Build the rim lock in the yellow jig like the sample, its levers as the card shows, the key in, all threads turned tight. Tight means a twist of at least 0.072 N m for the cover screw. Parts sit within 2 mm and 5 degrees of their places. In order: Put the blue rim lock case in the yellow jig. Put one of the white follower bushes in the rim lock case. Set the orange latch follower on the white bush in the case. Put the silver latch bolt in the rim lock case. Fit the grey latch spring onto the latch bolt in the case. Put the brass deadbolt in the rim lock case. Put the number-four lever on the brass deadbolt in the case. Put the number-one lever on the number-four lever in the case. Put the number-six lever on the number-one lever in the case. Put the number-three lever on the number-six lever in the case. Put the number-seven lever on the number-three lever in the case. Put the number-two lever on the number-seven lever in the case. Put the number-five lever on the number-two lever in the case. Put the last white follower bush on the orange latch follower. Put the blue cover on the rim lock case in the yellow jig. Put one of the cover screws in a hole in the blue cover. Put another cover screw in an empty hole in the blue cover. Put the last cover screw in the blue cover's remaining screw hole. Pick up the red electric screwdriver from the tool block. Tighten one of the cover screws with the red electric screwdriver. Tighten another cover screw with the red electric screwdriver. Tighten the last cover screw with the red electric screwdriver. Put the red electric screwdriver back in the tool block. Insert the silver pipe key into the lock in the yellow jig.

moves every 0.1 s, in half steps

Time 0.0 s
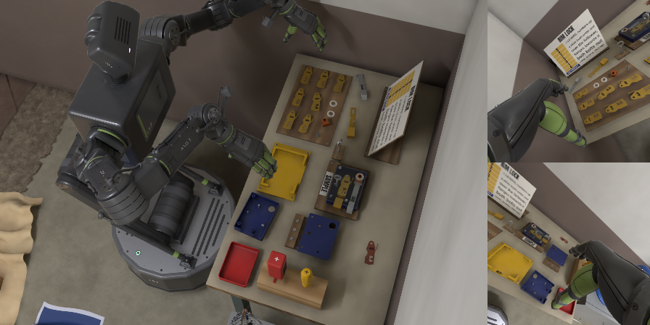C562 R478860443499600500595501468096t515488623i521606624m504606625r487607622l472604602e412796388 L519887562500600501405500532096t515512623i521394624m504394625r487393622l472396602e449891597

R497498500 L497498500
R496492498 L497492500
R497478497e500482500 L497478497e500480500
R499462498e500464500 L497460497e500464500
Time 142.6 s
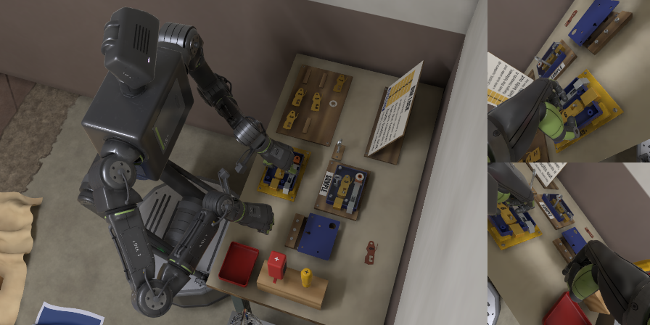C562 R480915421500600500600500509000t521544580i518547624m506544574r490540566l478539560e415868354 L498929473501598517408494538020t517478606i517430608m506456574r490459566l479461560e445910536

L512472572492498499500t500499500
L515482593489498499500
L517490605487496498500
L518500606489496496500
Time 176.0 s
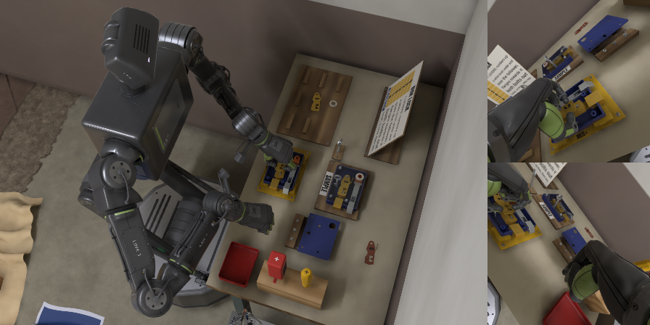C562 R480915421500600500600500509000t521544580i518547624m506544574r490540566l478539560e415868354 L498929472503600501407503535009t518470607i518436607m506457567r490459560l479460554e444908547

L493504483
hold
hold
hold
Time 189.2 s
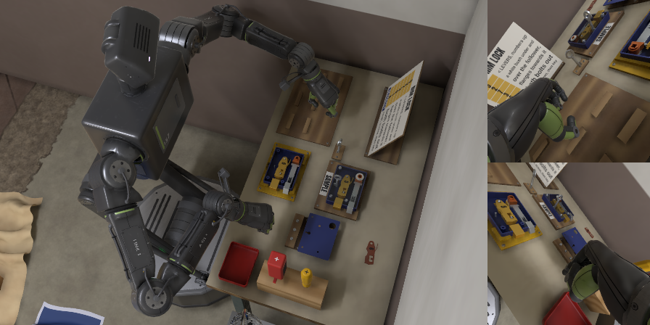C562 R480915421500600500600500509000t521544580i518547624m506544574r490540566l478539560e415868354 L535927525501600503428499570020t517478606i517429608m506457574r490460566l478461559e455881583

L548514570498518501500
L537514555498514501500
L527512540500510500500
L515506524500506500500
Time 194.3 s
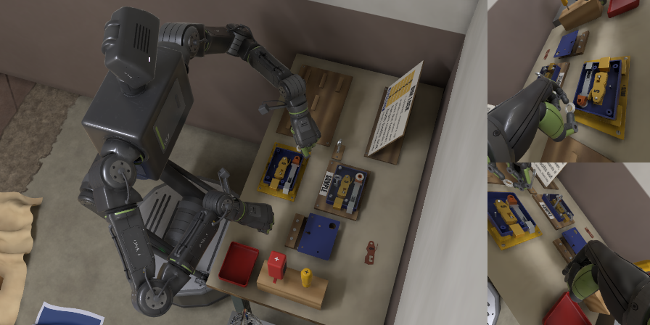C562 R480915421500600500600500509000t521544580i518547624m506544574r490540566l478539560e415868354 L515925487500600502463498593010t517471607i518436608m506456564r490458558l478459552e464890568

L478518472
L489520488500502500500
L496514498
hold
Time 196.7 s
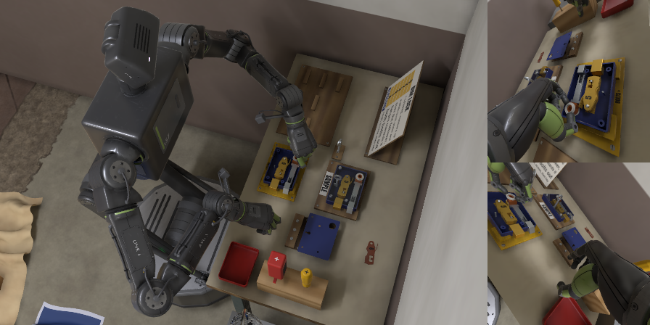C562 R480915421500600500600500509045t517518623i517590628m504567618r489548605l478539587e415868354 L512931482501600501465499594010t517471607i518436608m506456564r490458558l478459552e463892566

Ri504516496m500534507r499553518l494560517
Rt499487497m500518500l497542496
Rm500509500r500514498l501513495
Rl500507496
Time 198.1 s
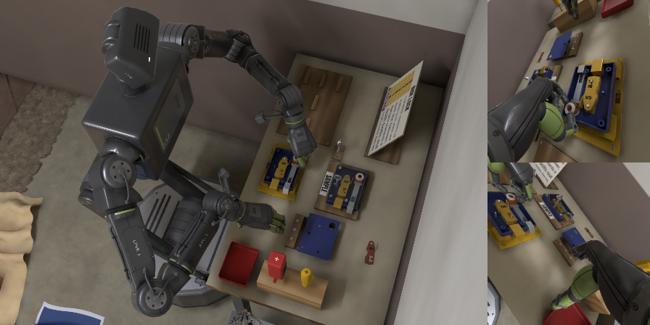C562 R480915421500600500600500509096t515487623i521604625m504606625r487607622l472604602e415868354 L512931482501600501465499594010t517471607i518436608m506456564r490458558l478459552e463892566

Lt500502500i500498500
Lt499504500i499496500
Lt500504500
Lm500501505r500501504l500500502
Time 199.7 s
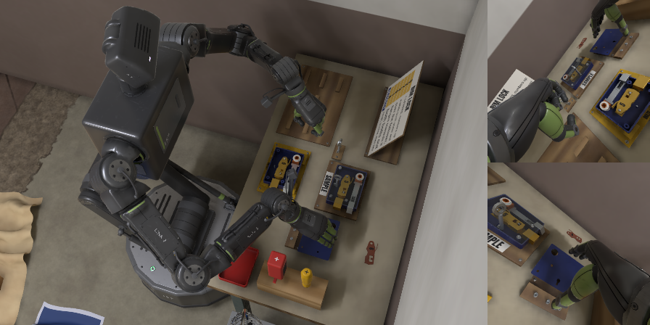C562 R521923418502600506596500471096t515487623i521604625m504606625r487607622l472604602e438875372 L521904494501600502425500566016t517475607i517431608m506457574r490459566l479461560e467888568

R523520496502510499500 L527466537500470500500
R509508498 L523484533500476500500
L518494524500482500500
L508498512
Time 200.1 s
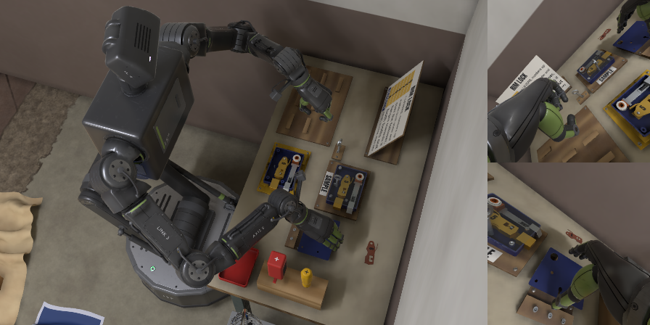C562 R525926417502600507594500466096t515487623i521604625m504606625r487607622l472604602e439876374 L526900501501600501414500551016t517475607i517431608m506457574r490459566l479461560e468886569

L500500503502498499500
hold
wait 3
L496496498
hold
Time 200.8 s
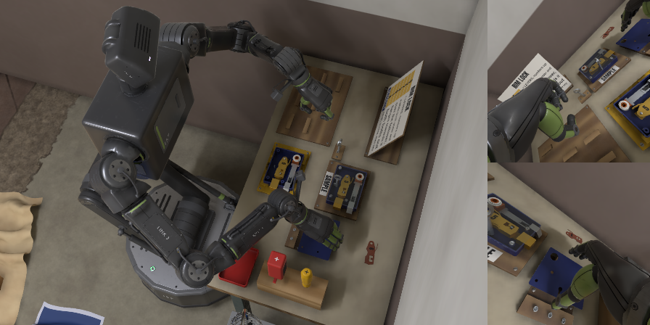C562 R524926417502600507594500466096t515487623i521604625m504606625r487607622l472604602e439876374 L527900502501600502413500550016t517475607i517431608m506457574r490459566l479461560e468886570

L497498497
hold
hold
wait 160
R499512498
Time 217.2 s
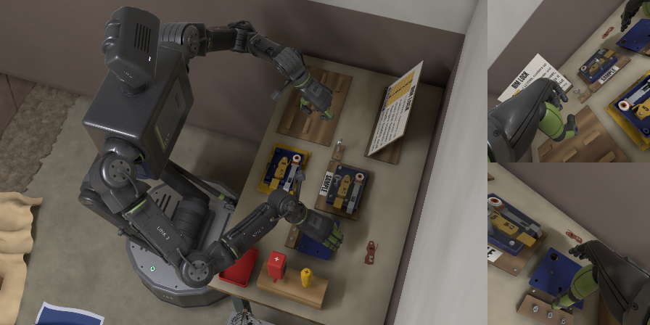C562 R524926417502600507594500466096t515487623i521604625m504606625r487607622l472604602e439876374 L527900501501600502413500550016t517475607i517431608m506457574r490459566l479461560e468886569

R500524500
R500528500
R499522498499500498500
R496512498
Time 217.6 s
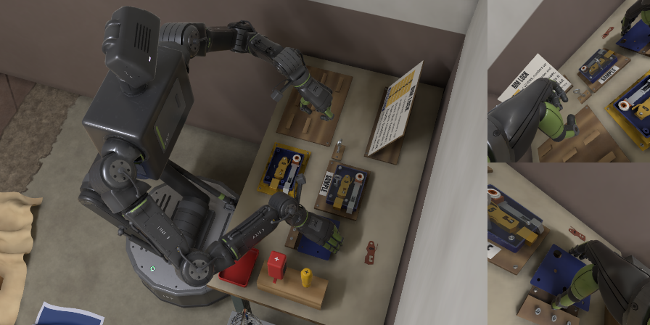C562 R525932417502600507594500466096t515487623i521604625m504606625r487607622l472604602e439878376 L527900501501600502413500550016t517475607i517431608m506457574r490459566l479461560e468886569

hold
hold
R499498498
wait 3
Rt500511502i500495501m500494500r500494500l501496502
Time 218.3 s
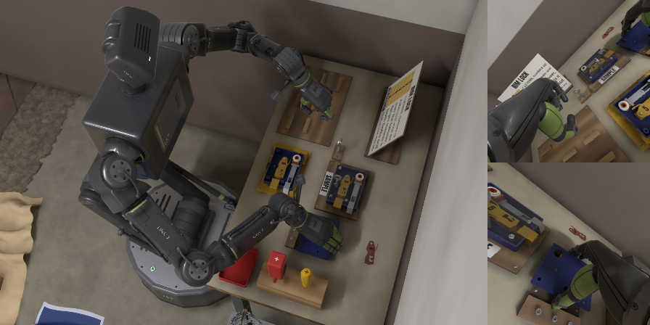C562 R525932417503600507594500466096t515488623i521604625m504606625r487607622l472604602e439879376 L527900501501600502413500550016t517475607i517431608m506457574r490459566l479461560e468886569

Ri500490501m500488500r500488500l501492504
Rt500508501i500494500
Rt500509502i500499500m500502500r500498499l500499501
Rt500517503i500498501m500505500
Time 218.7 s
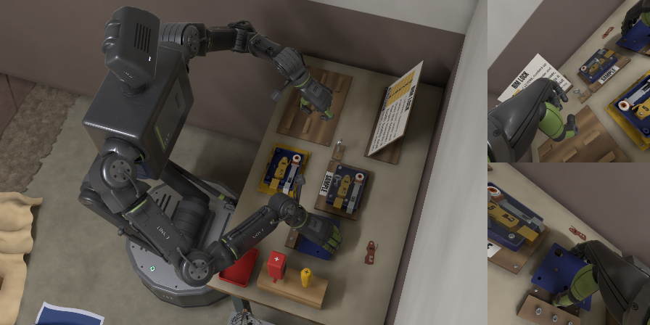C562 R525932417503600507594500466091t515492623i521601625m504597625r487598622l472597606e439879376 L527900501501600502413500550016t517475607i517431608m506457574r490459566l479461560e468886569

Rt500522503i500493503m500502501
Rt500519503i500490503r501497501
Rt500517501i500485503m500496500r501493502l500499501
R497496500i500483504
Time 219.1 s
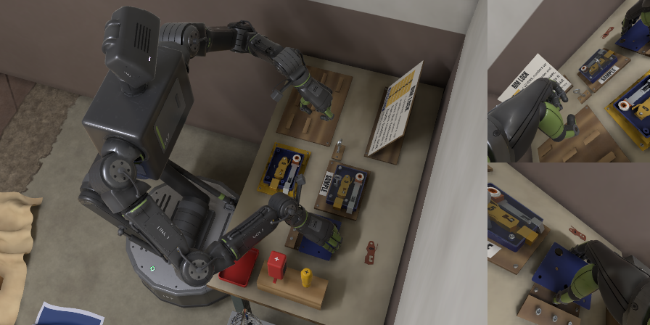C562 R525932417503600507594500466091t515495624i521603625m504599626r488600622l472598606e439879376 L527900501501600502413500550016t517475607i517431608m506457574r490459566l479461560e468886569

R497484500t499518501i499485503r500495501
R495468504t500520502i499488503m500499500
R489456523e511486498
R480454544e517490504
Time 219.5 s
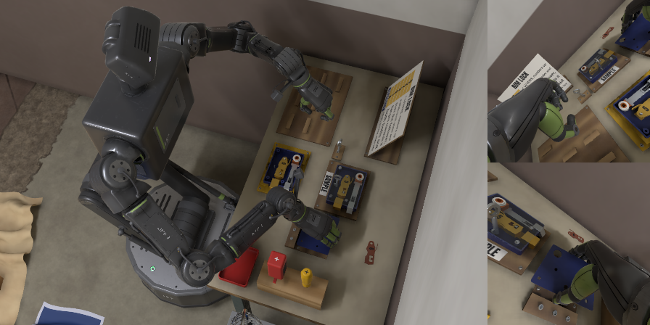C562 R523926421503600506594499466090t515495624i521602626m504600626r487600622l472597606e439877375 L527900501501600502413500550016t517475607i517431608m506457574r490459566l479461560e468886569

R473458563e520498517
R470464575
R469472580 L497496500
R465482581
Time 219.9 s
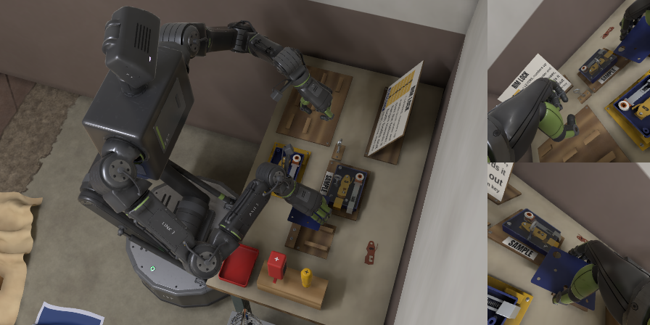C562 R516919437503600506594499466091t515495624i521601626m504600626r487600622l472597606e443878380 L527900501501600502413500550016t517475607i517431608m506457574r490459566l479461560e468886569

R463488583
R463494583t499519501i500489502m501496500e522512550
R465500581e522512552
R465504581501500502500e519516558
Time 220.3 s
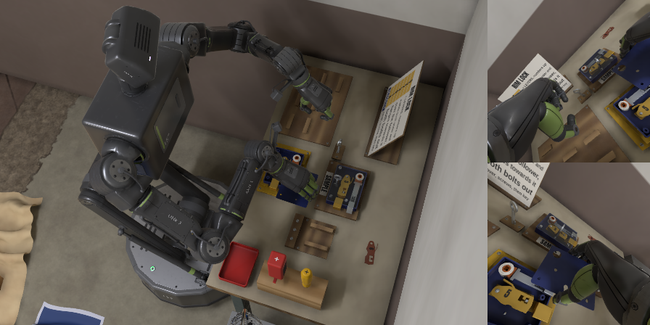C562 R508919455503600506594500466090t515495624i521601625m504600625r487600622l472597606e448881391 L526900501501600502413500550016t517475607i517431608m506457574r490459566l479461560e468886569

R463508583e514520562
R466512580e511518562
R468516570
R473516558
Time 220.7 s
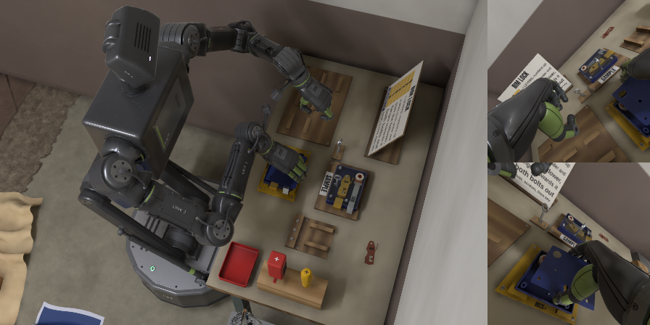C562 R501923472502600507594501466090t515495624i521601625m504600625r487600622l472597606e450885404 L526900502501600502413500550016t517475607i517431608m506457574r490459566l479461560e468887569

R482520534
R491524514
R496516501
hold
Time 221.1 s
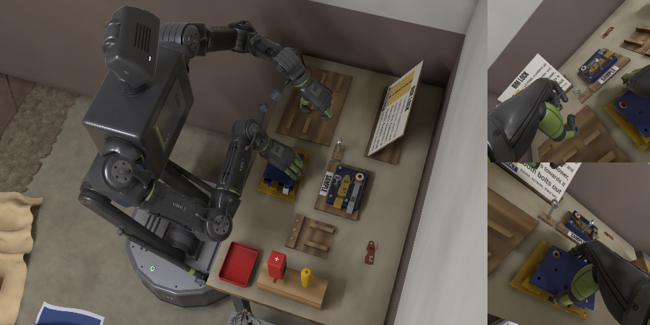C562 R500927475502600507594501466090t515495624i521601625m504600625r487600622l472597606e449888408 L526900501501600502413500550016t517475607i517431608m506457574r490459566l479461560e468887569

hold
hold
hold
R499496498508500493500
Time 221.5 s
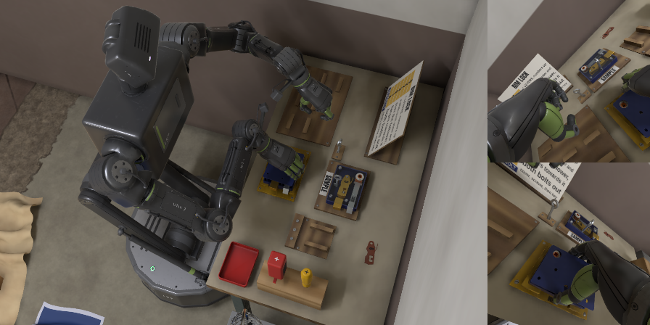C562 R500927475502600508594500466090t515495624i521601625m504600625r487600622l472597606e449888408 L526900501501600502413500550016t517475607i517431608m506457574r490459566l479461560e468887569

R497494497516500488500
R496494495519500486500
R496496495516500488500t499518502m500497501r501495501
R497496497510500494500
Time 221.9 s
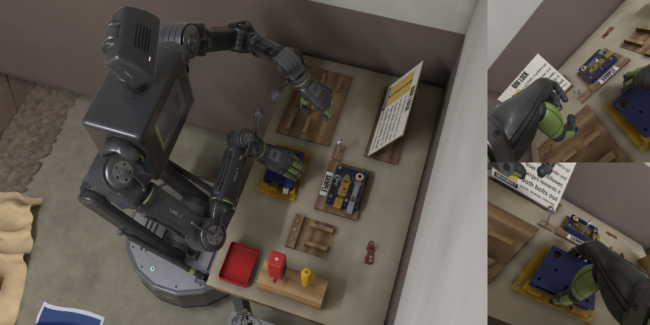C562 R500926475511597520594497466090t515495624i521601625m504600626r487600622l472597606e444890403 L526900501501600502413500550016t517475607i517431608m506457574r490459566l479461560e468887569

hold
hold
hold
R499502498500500497500
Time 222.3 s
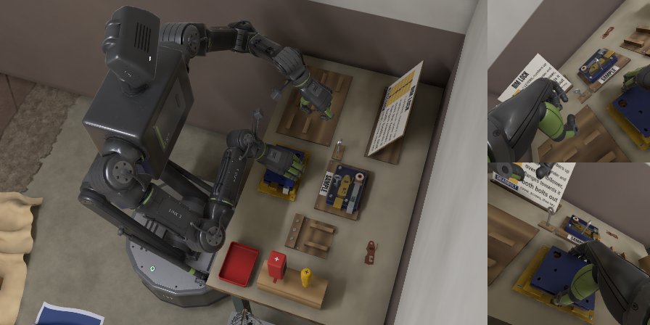C562 R500926475511597521594496466090t515495624i521601625m504600626r487600622l472597606e444891402 L527900501501600502413500550016t517475607i517431608m506457574r490459566l479461560e468887569

R499508498e500498497
R497510500
R497508500
hold
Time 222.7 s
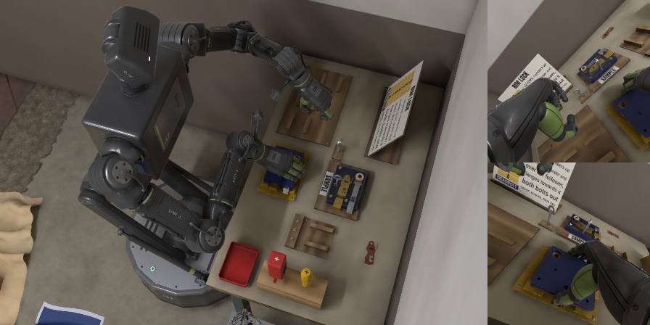C562 R500928475512597522594496466091t515494624i521601626m504600626r488600622l472597606e443891402 L526900501501600502413500550016t517475607i517431608m506457574r490459566l479461560e468886569

R499504498
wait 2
R499498498
hold
R499498498
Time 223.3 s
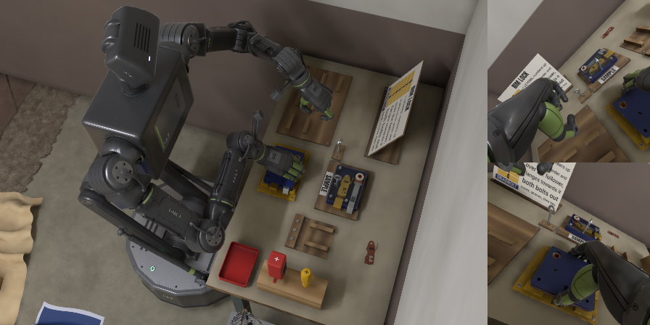C562 R500928475512597522594496466091t514494624i521600626m504600626r488600622l472597606e443891402 L526900501501600502413500550016t517475607i517431608m506457574r490459566l479461560e468887569

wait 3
Rt501519502i500491502m499497500r500496501
hold
Rt501518502
Rt500508501i500496501m500499500r500498500
Rt500499500i499500500m501500500r501500500
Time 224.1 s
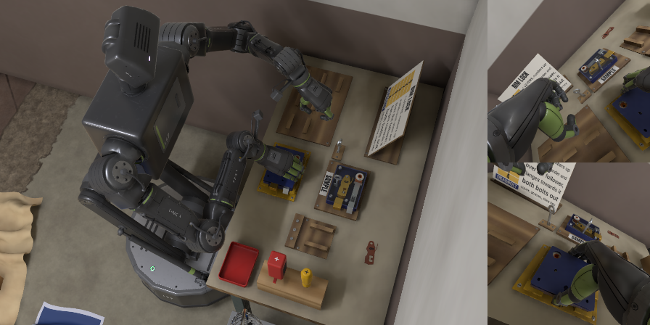C562 R500928475512597521594496466092t515493624i521601626m504600626r487600622l472597606e443891402 L526900501501600502413500550016t517475607i517431608m506457574r490459566l479461560e468886569

Rt500498500i500502499m500502500r500502500l500502499
R497498500t500496500i500504499m500504500r500503500l500504498
Rt500495499m500504500r500505500l500505497
Ri500503499m500503500r500505500l500505498
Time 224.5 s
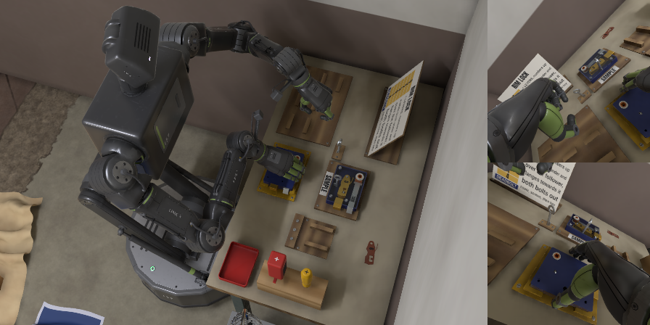C562 R500928475512597521594496466096t514488623i521605624m504604626r488604622l472601604e443891402 L526900501501600502413500550016t517475607i517431608m506457574r490459566l479461560e468886569

Rt501498500m500502500
hold
Rm500501499l500501499
hold
hold
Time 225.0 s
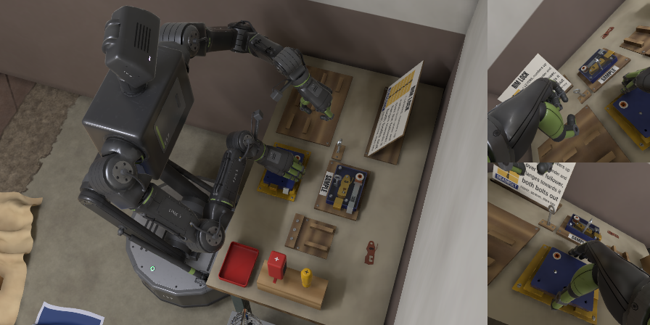C562 R500928475512597521594496466096t515487623i521602625m504606625r488607622l473602604e443891402 L526900501501600502413500550016t517475607i517431608m506457574r490459566l479461560e468886569

R499484498
R497472497t500501500
R499470498
R499474498
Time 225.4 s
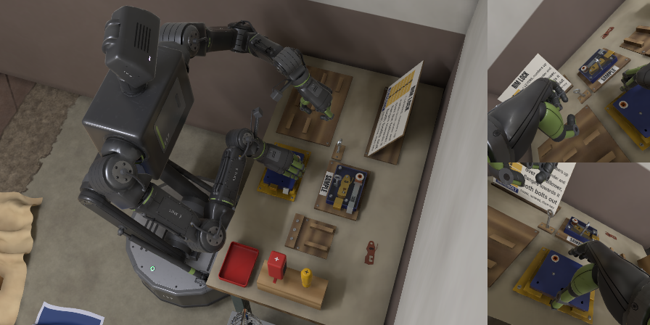C562 R500924475512597521594496466096t516487623i521602625m504606625r488607622l473601604e444890402 L526900501501600502413500550016t517475607i517431608m506457574r490459566l479461560e468886569

R497482500
hold
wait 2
Rr500498500
Ri502504499m501500500r500478500l499497502
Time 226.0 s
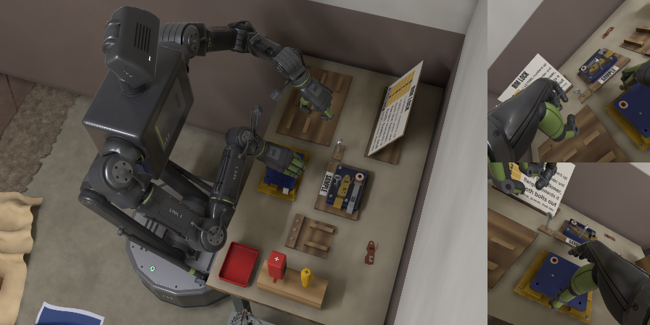C562 R500922475512597521594496466096t516488623i521602625m504606625r488605622l473601604e445890402 L526900501501600502413500550016t517475607i517431608m506457574r490459566l479461560e468886569

Rm502500500r500451487l502465504
Ri503503499r502438458l506441485
Rr502458449l506446460
Rr502482462l504473453
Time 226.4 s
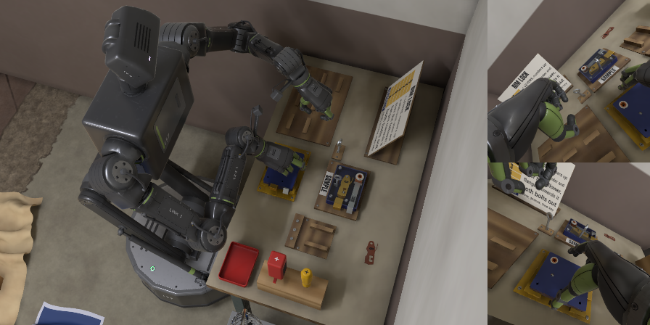C562 R500922475512597521594496466096t516488623i524603625m506606625r489541578l479539580e445890402 L526900501501600502413500550016t517475607i517431608m506457574r490459566l479461560e468886569

Ri500502499r501498485l500495470
Rl500500489
R497494497t499509501i500496500m500494500r500501495l500500497 Lt500498500i500501500
R497480481t499515502i500490500m500488500 Lt500496499i501504499l500500499
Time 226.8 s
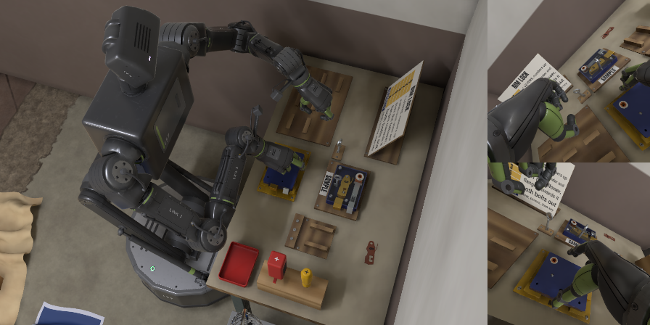C562 R500921475512597521594496466094t515492623i523598627m506603625r490540568l478539560e445890402 L526900501501600502413500550015t517474607i517432608m506457574r490459566l479461560e468886569

R495462464498500501500m500488500 Lt500497500i500503500l500501500
R494446447496500501500m501488500e510474460 Lt500496498i501504498m500500499r500500499l500500499
R493436434494500502500i500493499m501488500e510466451 Lt500499500i500500501m500499501r500501500l500500501
R492430427494500505500i500497500m500495500e502466448 Lt500498499i500503499m500499500r500500499l500500499
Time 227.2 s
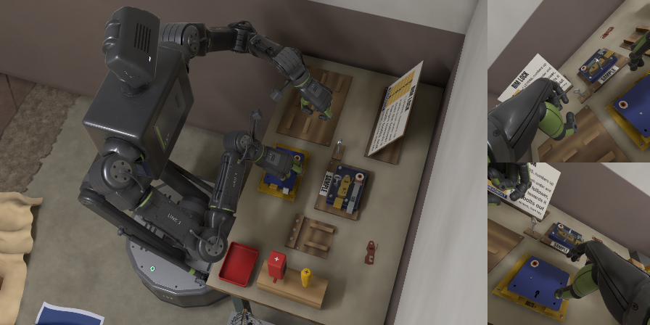C562 R499909462511598518594496466068t515504626i523589626m507587625r490540566l478539560e446885393 L526900501501600502413500550010t517471606i518435607m506457574r490460565l479461559e468887569

R491432423494500505500t500502498i500496500m500495500e498464446 L496496495t500502501i500499501m500500501r500500501l500500501
R491434420495500504500i500501500m500499500e494464444 L492494478500502500500i500499500
R490438419495500504500t501506501i500495500m500494500r500500499l501501499e490464443 L486490454500504500500t500501501
R490440416493500504500t500504500i500496500m500499500r500499500l501500500e487460442 L479490428500508500500
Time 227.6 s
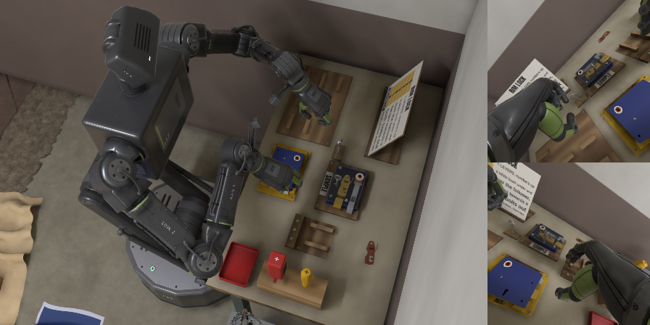C562 R498895444508599514594497466061t515508625i523586626m506583625r490540566l479539560e445877380 L525899494501600502415500552011t517472607i518434608m506457574r490460566l479461560e470888565

R490442413493500504500t501510500i500496500m500495500r500500499l500500499 L473496412500510500500
R492446412495500504500t501521497i500492499m500491498r500500497l500500497 L472504405500510500500
R490450410495502504500t500501500i500498500m500499500r500501500l500500499 L471510403500510500500
R489452409494502505500t499493500i500502500m500504500r500500501l500500501 L470516404500510500500
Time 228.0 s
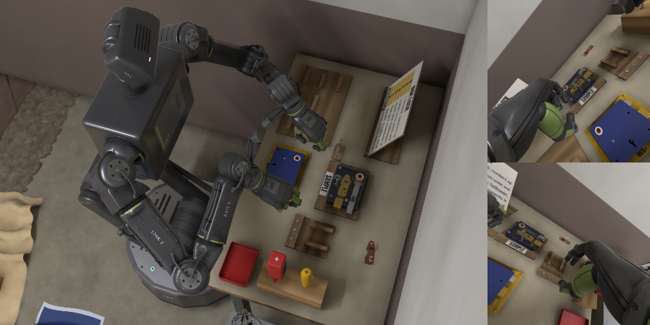C562 R496884424505599509594498466045t516519624i523580625m506578625r490540565l479539558e439869368 L520901473501600502419499559011t517471607i518434608m506457574r490460566l479461560e477892550

R488456407494500505500m500507501 L471522406500510500500
R489462406494500502500e446460444 L472526407500512500500
R489468403494500502500 L471530409500512500500
R489476403494500502500 L472536410500510500500
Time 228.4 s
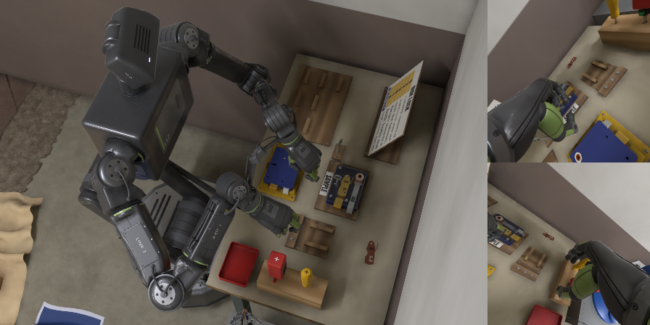C562 R495877403503600505594499466058t515510624i523584625m506584625r490540566l478539560e427860356 L514908453500600503424499565011t517471607i518434608m506457574r490460566l479461560e478895534

R489482403494500502500 L473538412499510498500
R489490411495500504500 L474542416497510500500
R491496423495500504500 L476546418498510501500
R495502443496502501500 L476550420500510500500
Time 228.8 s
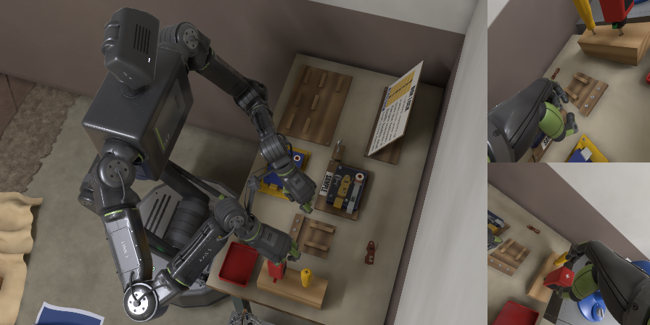C562 R493875384500600501594500466058t515510624i523584625m506584625r490540566l478539560e414856349 L509918433500600503430498571011t517471607i518434608m506457574r490460566l479461560e476897520

R495504461496502501500 L475552423499510498500
R495502483 L478550432497510500500
L483544444497508500500
L489534460499506498500
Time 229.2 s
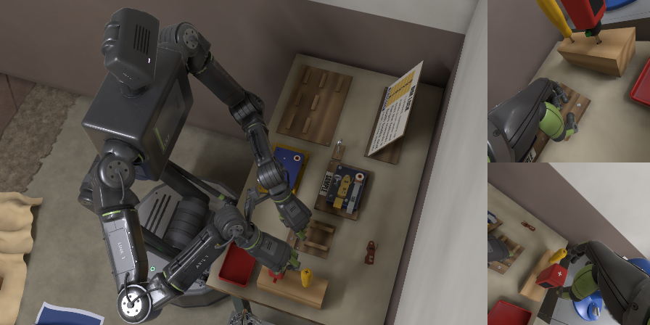C562 R493876380500600500594500465058t515510624i523584625m506584625r490540566l478539560e411855348 L505929418500600502435498576011t517471607i518434608m506457574r490460566l479461560e472898509

L490524474499504498500
L494510487
hold
L500498503
hold
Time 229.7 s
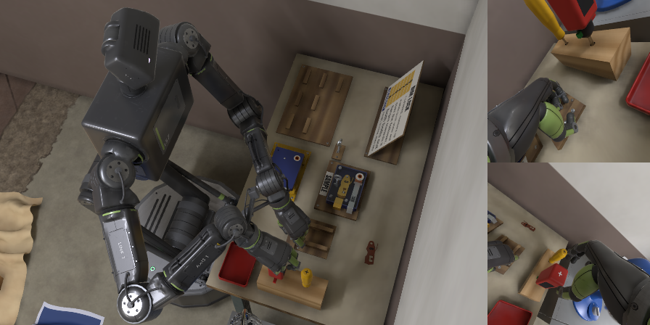C562 R493876380500600500594500465058t515510624i523584625m506584625r490540566l478539560e411855348 L505931415501600502435499576011t517471607i518434608m506457574r490460566l479461560e471898506

hold
hold
R500498506 L498498504
L500498506
hold
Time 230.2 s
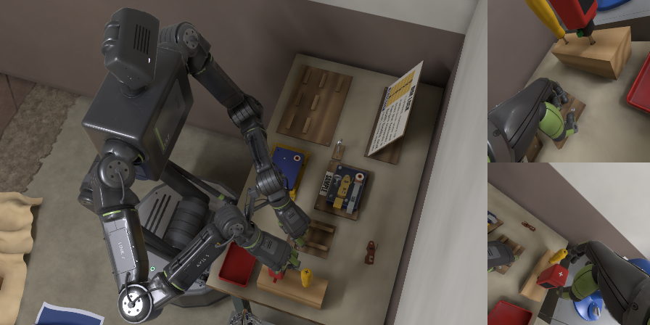C562 R493876380500600500594500465058t515510624i523584625m506584625r490540566l478539560e411855348 L505931416501600502435499576011t517471607i518434608m506457574r490460566l479461560e471898507

R498496504
L500498503
hold
L501502502
L503510500
L502516499
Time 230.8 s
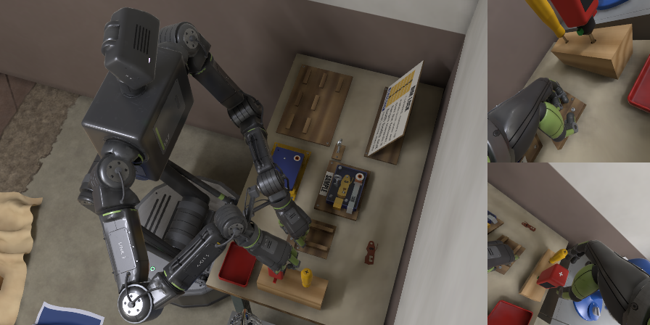C562 R493876380500600500594500465058t515510624i523584625m506584625r490540566l478539560e411855348 L505932416501600502435499576011t517471607i518434608m506457574r490460566l479461560e471898507

L500516500
L498510501500498500500
hold
L500498503
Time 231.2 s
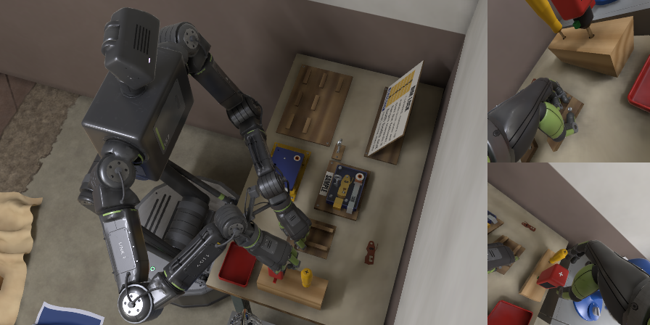C562 R493876380500600500594500465058t515510624i523584625m506584625r490540566l478539560e411855348 L506935416501600502435499576011t517471607i518434608m506457574r490460566l479461560e470899506

L500498503
hold
Lt500495500i500505500
hold
Li500505500
Li500505500
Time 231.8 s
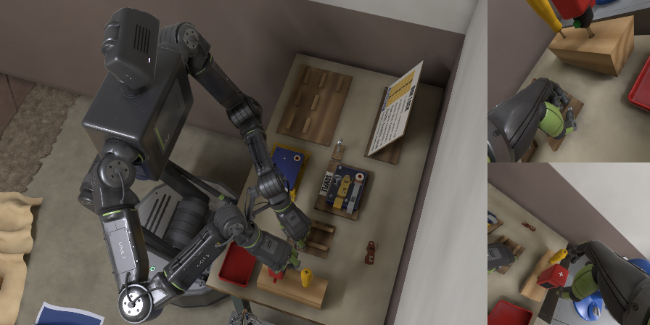C562 R493876380500600500594500465058t515510624i523584625m506584625r490540566l478539560e411855348 L506936416501600502435499576004t517467607i518439608m506457574r490460566l479461560e470899507

Li501505500
Lt500499500i501505500
Lt500498500i501505500
Lt500497500i500505500
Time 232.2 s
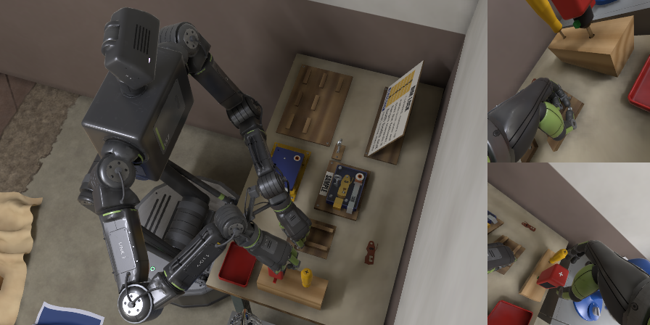C562 R493876380500600500594500465058t515510624i523584625m506584625r490540566l478539560e411855348 L506936416501600502435499576000t517465607i519444608m506457574r490460566l479461560e470899507

Lt500497500i500505500
Lt500500499i500501499
Lt501497497i501503497m500500498r500500498l500500498
R500498503 Lm500500497r500500497
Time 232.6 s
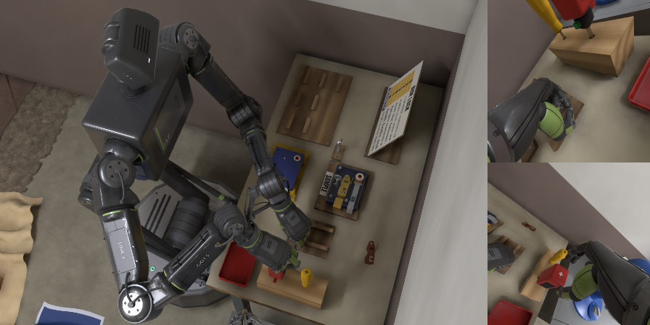C562 R493876380500600500594500465058t515510624i523584625m506584625r490540566l478539560e411855348 L506935416501600502435499576000t517465607i519446608m506457574r490460566l479461560e470899507

Lt501495498i501505498m500500497l501500497
Lt501494498i501506498m500500497r500500497
Lt501493497i501506497m500500497r500500497l501499497
Li501507496m500500497
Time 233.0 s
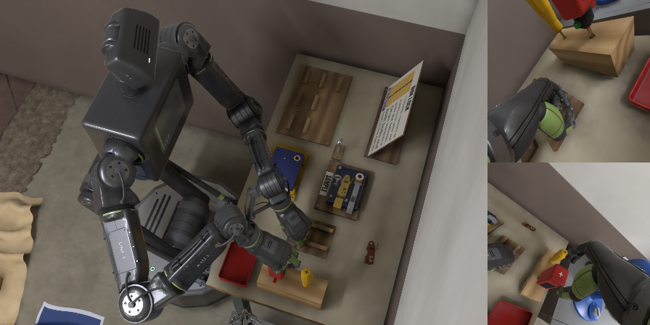C562 R493876381500600500594500465058t515510624i523584625m506584625r490540566l478539560e411855348 L506935416501600502435499576000t518465607i519446608m506457570r490460562l479461556e470899507

Lt500492496m500500497r500500497l500500498
L498498501i501508495m500500497l500500498
L498494501t501491495m500500497r500500497l500500498
L500490500
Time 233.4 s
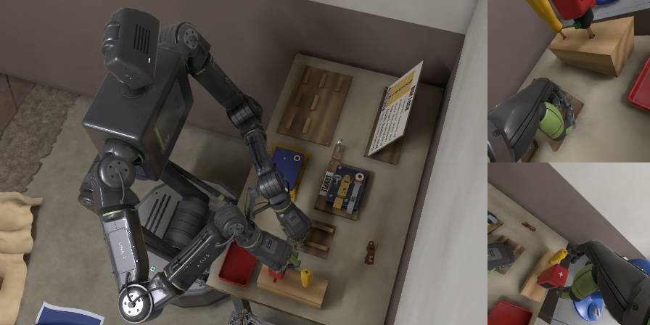C562 R493876380500600500594500465058t515510624i523584625m506584625r490540566l478539560e411855348 L506935416501600502435499576000t517465607i519446608m507457566r490460559l479460554e470899506

L500482500500502500500m500499498r500499498l500499498
L500474503
L499470508
L498468523m500499498r499499499l500499499
